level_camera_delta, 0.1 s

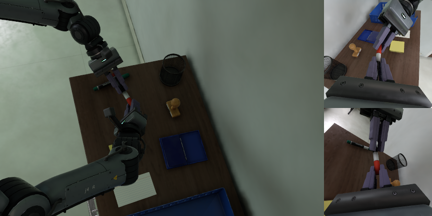R 34 992 434, 8 52 85, 60 -71 37, 14. L -6 977 489, 55 59 -59, -82 26 -51, 13. Camera 1106, 12 91 40, 99 -13 0

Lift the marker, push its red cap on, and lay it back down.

R499500501500500500528 L499500502500500500487
